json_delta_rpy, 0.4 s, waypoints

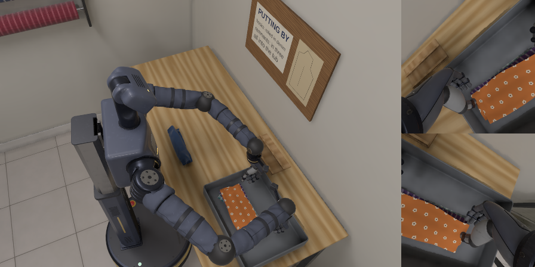R 530 -342 87, -57 7 -82, 82 5 -56, 30, tips 15 24 124, 21 69 125, 4 69 125, -13 70 122, -28 71 109. L 517 -121 90, -55 -13 -82, -82 -5 56, 30, tips 15 -24 124, 21 -69 125, 4 -69 125, -13 -70 122, -28 -71 109. Base. Camera 112 -787 1414, 16 59 -79, 97 -24 1

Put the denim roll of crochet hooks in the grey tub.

{"right": {"position": {"x": 10.4, "y": 1.0, "z": 57.5}, "rotation": {"roll": 0.0, "pitch": -0.1, "yaw": 0.0}, "grip": 0.32, "thumb": {"thumb_x": 0.0, "thumb_y": -0.1, "thumb_z": 0.1}, "index": {"index_x": 0.0, "index_y": -0.1, "index_z": 0.0}, "middle": {"middle_x": 0.1, "middle_y": 0.0, "middle_z": 0.6}, "ring": {"ring_x": 0.0, "ring_y": -0.2, "ring_z": 0.0}, "little": {"little_x": 0.6, "little_y": 0.2, "little_z": 0.1}}, "left": {"position": {"x": 9.5, "y": 0.5, "z": 56.6}, "rotation": {"roll": 0.0, "pitch": -0.1, "yaw": 0.0}, "grip": 0.32, "thumb": {"thumb_x": -0.2, "thumb_y": -0.1, "thumb_z": -0.1}, "index": {"index_x": 0.0, "index_y": -0.2, "index_z": 0.0}, "middle": {"middle_x": 0.3, "middle_y": -0.4, "middle_z": 0.0}, "ring": {"ring_x": 0.0, "ring_y": -0.5, "ring_z": 0.3}, "little": {"little_x": 0.8, "little_y": 0.0, "little_z": 0.0}}}
